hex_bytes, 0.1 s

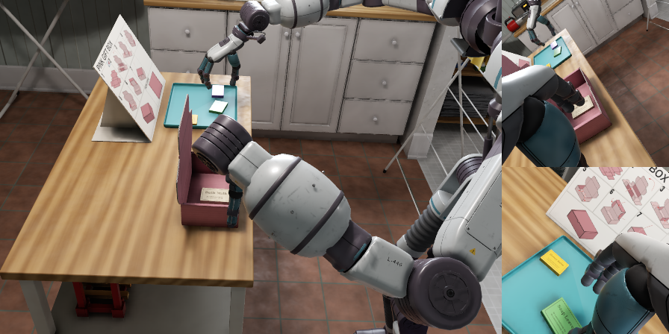R -58 819 1548, 1 100 -1, -97 0 -25, 64, tips 21 16 153, 30 100 154, 6 100 155. L 5 722 829, 0 100 0, -4 0 -100, 119, tips 21 14 152, 30 -129 154, 6 -130 155. Base. Camera 1772, 4 61 79, 100 -6 0

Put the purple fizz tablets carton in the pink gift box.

6CA7E08057FB8068A4753800800800800800800800800800800800800800800800000800800800800800800800800800800800800
